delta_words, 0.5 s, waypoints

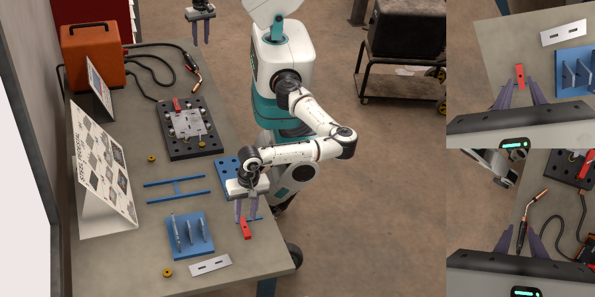R -81 1129 1996, 0 100 0, -92 0 -39, 40. L 93 1240 1063, 0 100 0, -97 0 -26, 40. Base. Camera 1308, 1 66 75, 100 -2 0

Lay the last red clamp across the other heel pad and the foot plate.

R right 0 L right 1 down 48 near 2 tipaway 0 B500500500
